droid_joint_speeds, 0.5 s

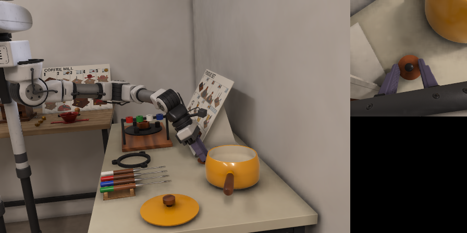R joints -36 81 90 103 122 71 -50, 833 -170 27, 48 -17 -86, -34 -94 0, 38. Torso joints 608. Base. Camera 626 -1205 445, 11 96 -25, 99 -12 -6

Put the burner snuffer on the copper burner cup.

[0.00, 0.00, 0.00, 0.00, 0.00, 0.00, 0.00, 0.93, 0.000, 0.000, 0.000, 0.000]
